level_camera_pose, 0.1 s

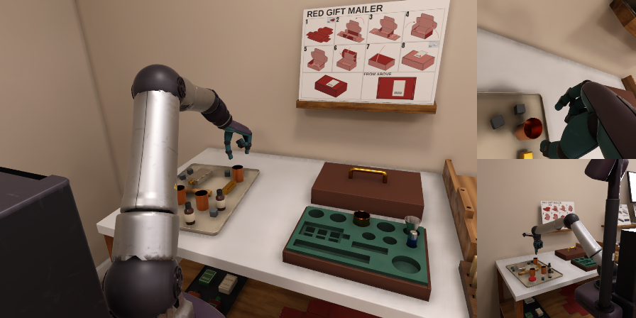R -26 405 1020, 0 100 0, 83 0 55, 34, tips 15 13 125, 15 81 125, 7 43 74, -10 40 66, -22 39 59. Base. Camera 521, -3 39 92, 100 7 0
R494601505500600500583500555034t500500500i500500500m500500500r500500500l500500500 B500500500

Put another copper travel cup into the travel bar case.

R491607507500600500583500555034m500500499
